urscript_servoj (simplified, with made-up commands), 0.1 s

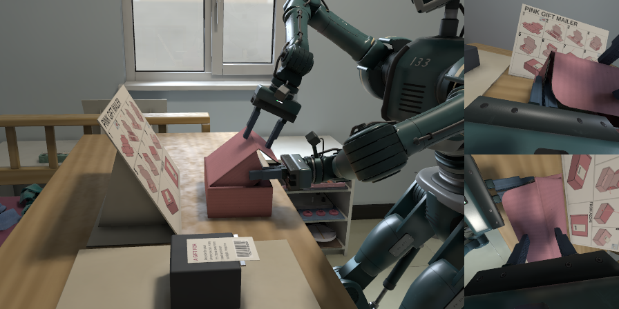R joints 125 14 -120 109 92 -61 2, 463 -30 164, 41 -2 -91, 91 -2 41, 51. L joints 78 23 -119 119 -20 -101 114, 487 61 105, 100 -2 -6, -2 -100 1, 2. Torso joints 337. Base. Camera 651 996 458, -11 -94 -31, -99 11 2
right: servoj([2.1903, 0.2497, -2.1020, 1.9019, 1.6032, -1.0725, 0.0435])
right: rq_move(137)
left: servoj([1.3542, 0.4030, -2.0752, 2.0834, -0.3427, -1.7685, 1.9904])
left: rq_move(249)
set_torso([0.337])
set_base([0.000, 0.000, 0.0000])

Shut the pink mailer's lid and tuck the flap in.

right: servoj([2.1860, 0.2480, -2.1084, 1.8996, 1.5915, -1.0680, 0.0476])
left: servoj([1.3538, 0.4034, -2.0757, 2.0867, -0.3480, -1.7694, 1.9931])
left: rq_move(246)
